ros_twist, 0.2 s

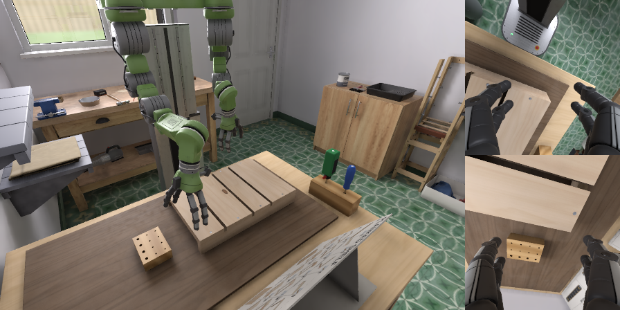R 563 -268 154, 5 -23 -97, 97 24 -1, 126, tips 19 -74 147, 18 74 147, -18 74 147, -18 -74 147. L 288 111 171, -8 16 -98, -41 90 18, 101, tips 18 58 146, 18 -59 147, -18 -58 147, -18 58 147. Base. Camera 1108 -464 700, -70 49 -52, 58 81 -1

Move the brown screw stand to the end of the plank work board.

right_twist: {linear: {x: -0.063, y: -0.187, z: -0.133}, angular: {x: -0.30, y: -0.05, z: -0.49}}
right_gripper: {position: 0.126}
right_thumb: {thumb_x: 0.000, thumb_y: 0.000, thumb_z: 0.000}
right_index: {index_x: 0.000, index_y: 0.000, index_z: 0.000}
right_middle: {middle_x: 0.000, middle_y: 0.000, middle_z: 0.000}
right_ring: {ring_x: 0.000, ring_y: 0.000, ring_z: 0.000}
left_twist: {linear: {x: 0.000, y: 0.000, z: 0.000}, angular: {x: 0.00, y: 0.00, z: 0.00}}
left_gripper: {position: 0.101}
left_thumb: {thumb_x: 0.000, thumb_y: 0.000, thumb_z: 0.000}
left_index: {index_x: 0.000, index_y: 0.000, index_z: 0.000}
left_middle: {middle_x: 0.000, middle_y: 0.000, middle_z: 0.000}
left_ring: {ring_x: 0.000, ring_y: 0.000, ring_z: 0.000}
cmd_vel: {linear: {x: 0.000, y: 0.000}, angular: {z: 0.00}}
